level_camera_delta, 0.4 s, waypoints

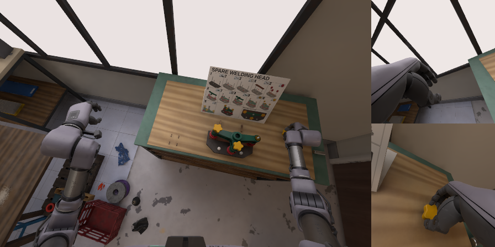R 628 812 258, 0 100 0, 64 0 77, 36, tips 15 21 124, 23 70 126, 5 72 126, -11 40 64, -27 38 58. L -379 541 254, -7 94 34, 18 34 -92, 27, tips 15 -26 125, 22 -68 126, 5 -67 125, -11 -40 66, -27 -38 59. Base. Head 0 69. Camera 854, 0 93 36, 100 0 0

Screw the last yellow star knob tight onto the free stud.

R497485500500499500484t500512498i500494499m500491498r500500496l500500497 L500500500500500500501t500500500i500500500m500500500r500500500l500500500
